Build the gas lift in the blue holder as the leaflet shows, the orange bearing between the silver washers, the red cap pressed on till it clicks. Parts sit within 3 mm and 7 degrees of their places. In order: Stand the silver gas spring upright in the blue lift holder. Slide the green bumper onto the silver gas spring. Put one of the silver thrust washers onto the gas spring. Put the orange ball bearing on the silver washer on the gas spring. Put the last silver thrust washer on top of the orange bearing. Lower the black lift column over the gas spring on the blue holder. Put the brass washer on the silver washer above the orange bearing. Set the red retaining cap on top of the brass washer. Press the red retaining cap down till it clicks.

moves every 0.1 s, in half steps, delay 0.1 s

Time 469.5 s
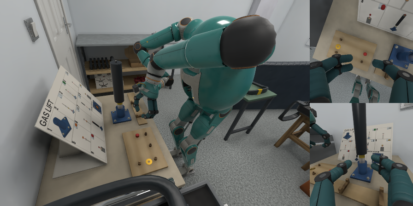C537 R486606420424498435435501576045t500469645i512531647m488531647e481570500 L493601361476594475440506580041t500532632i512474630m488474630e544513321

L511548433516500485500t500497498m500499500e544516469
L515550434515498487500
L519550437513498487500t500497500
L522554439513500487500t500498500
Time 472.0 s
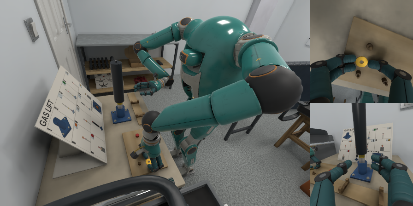C537 R487606421424498435435501576045t500469645i512531647m488531647e481570500 L504637331500600500441500581023t500522629i512482630m488481630e559531309

Lt500496500i500504500m500504500
Lt500500499i500501500m500501500
Lt500498498i500502499m500502499
Lt500497497i500503498m500503498
L502504500t500496498m500502499
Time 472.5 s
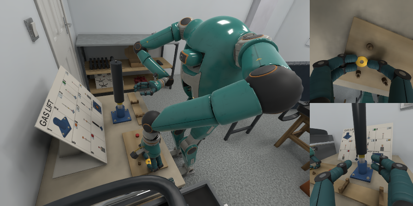C537 R487606420424498435435501576045t500469645i512531647m488531647e481570500 L504637330500600500441500581020t500521629i512484630m488484630e559531309

L502498500t500495498i500503499m500503499
L502488500
L500478500
L500470502
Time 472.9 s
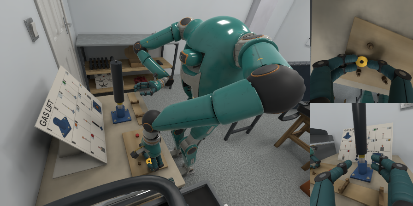C537 R486606420424498435435501576045t500469645i512531647m488531647e481570500 L504635330500600500441500581020t500520629i512484631m488483630e559530309

L496458507
L490440516500502498500
L480428532
L470424549
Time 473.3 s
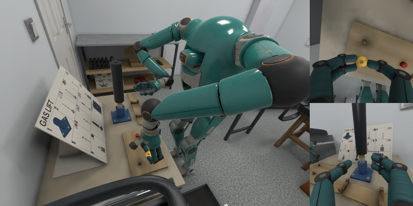C537 R487606420424498435435501576045t500469645i512531647m488531647e481570500 L503624333500600500441500581020t500520629i512484631m488483630e561525309

L464422558500502498500e469464520
L462422559e464462525
L462422559498502498500
L462422559
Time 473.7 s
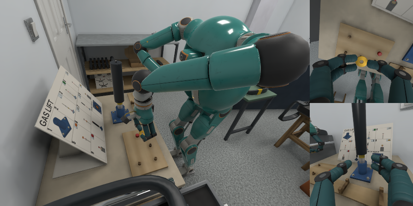C537 R486606420424498435435501576045t500469645i512531647m488531647e481569500 L495607346501600500442501582020t500520629i512484631m488483630e555517313

L462422557
L463420555
L463420555500502498500
L461422555
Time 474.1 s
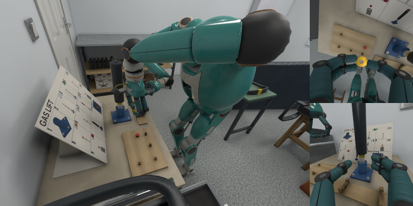C537 R487606420424498435435501576045t500469645i512531647m488531647e481570500 L486589359502600499443502582020t500520629i512484631m488483630e547511319

L461422555e464464543
L461420555e465462547
L461420555e466466550
L460422557
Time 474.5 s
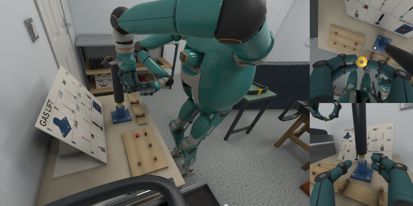C537 R486606420424498435435501576045t500469645i512531647m488531647e481570500 L478571371502600499443502582020t500520629i512484631m488483630e539503329

L460428559
L459428562
L458434566
L458448575502498502500t500496499i500504498m500504498
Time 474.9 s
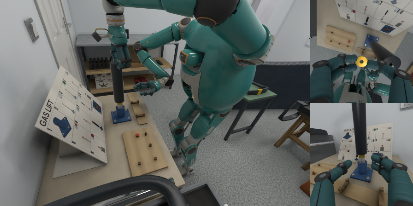C537 R486606420424498435435501576045t500469645i512531647m488531647e481570500 L469554385502600499443502582020t500520629i512484631m488483630e531497342

L465470572
L474490560499498504500
L483502539
L494502517502498502500
